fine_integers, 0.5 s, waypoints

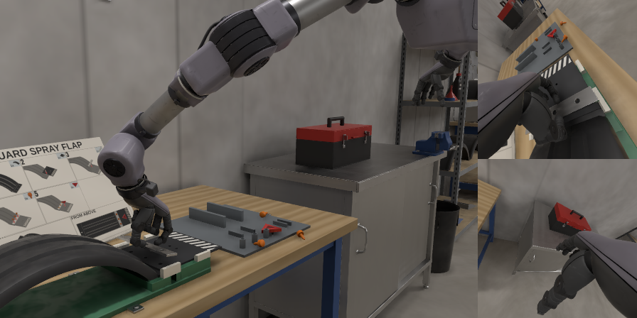R 428 -294 360, 0 0 -100, 100 0 0, 96, tips 15 -12 123, 26 105 124, 5 106 125, -16 106 122, -40 102 103. L 188 674 62, -3 17 -98, -64 75 15, 14, tips 15 -26 109, 22 -64 111, 5 -45 63, -12 -43 56, -28 -40 51. Base. Camera -721 788 409, 93 -33 -17, -33 -94 0
42789,-29396,35951,22212,22213,-2,9600,1500,-1205,12306,2592,10542,12444,500,10633,12532,-1610,10618,12174,-3972,10202,10319,18752,67448,6179,-10629,29138,2723,1372,1507,-2584,10852,2240,-6411,11103,500,-4501,6306,-1181,-4331,5595,-2768,-3992,5142,0,0,0

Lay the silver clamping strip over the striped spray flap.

42775,-29390,35938,22211,22214,-8,9600,1499,-1201,12307,2592,10539,12445,500,10631,12533,-1610,10615,12175,-3972,10200,10320,19250,67681,4220,-10496,29187,2666,0,1745,-3805,10318,2140,-5115,10406,500,-4505,6388,-1158,-4239,5679,-2747,-3999,5135,9,-6,-1
